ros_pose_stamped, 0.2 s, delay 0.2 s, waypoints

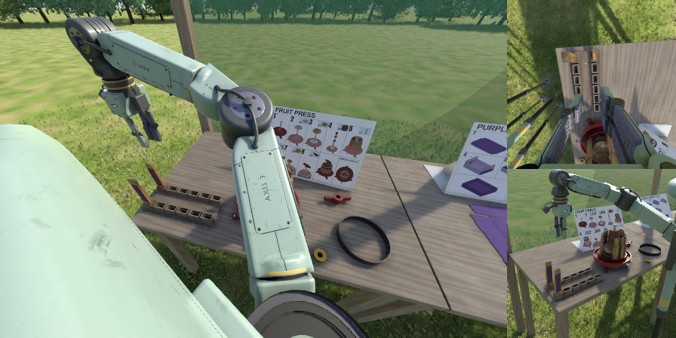R 363 580 1056, 0 -1 -100, 94 35 0, 28. Base. Camera 220 51 1352, 56 45 -69, 62 -78 0
pose: {position: {x: 0.3627, y: 0.5797, z: 1.0565}, orientation: {x: 0.570, y: 0.822, z: -0.005, w: 0.003}}
gripper: {position: 0.0282}
base: {forward: 0.0000, left: 0.0000, turn_left: 0.000}

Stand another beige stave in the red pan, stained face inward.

pose: {position: {x: 0.3487, y: 0.6453, z: 0.9865}, orientation: {x: 0.565, y: 0.825, z: 0.000, w: 0.002}}
base: {forward: 0.0001, left: 0.0001, turn_left: 0.000}
